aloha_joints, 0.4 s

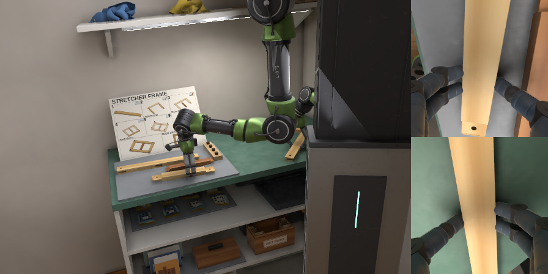R joints -39 15 75 23 -62 139, 464 130 20, -2 -7 -100, -27 -96 8, 32, tips 0 -25 145, 12 24 146, -12 24 146. L joints 80 -9 105 31 -77 119, 184 557 27, -7 -3 -100, 93 37 -7, 32, tips 0 24 144, 12 -25 146, -12 -25 146. Torso joints 746. Base. Camera -980 188 662, 90 22 -38, 21 -97 -9
[1.405, -0.165, 1.828, 0.540, -1.339, 2.080, 0.25, 0.000, 0.024, 0.144, 0.012, -0.025, 0.146, -0.012, -0.025, 0.146, -0.679, 0.257, 1.317, 0.395, -1.079, 2.421, 0.25, 0.000, -0.025, 0.145, 0.012, 0.024, 0.146, -0.012, 0.024, 0.146, 0.746, 0.000, 0.000, 0.000]

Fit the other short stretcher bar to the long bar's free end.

[1.369, -0.164, 1.931, 0.532, -1.434, 2.128, 0.14, 0.000, 0.004, 0.137, 0.012, -0.007, 0.141, -0.012, -0.008, 0.141, -0.680, 0.260, 1.309, 0.394, -1.076, 2.420, 0.14, 0.000, -0.006, 0.139, 0.012, 0.006, 0.139, -0.012, 0.006, 0.140, 0.745, 0.000, 0.000, 0.000]
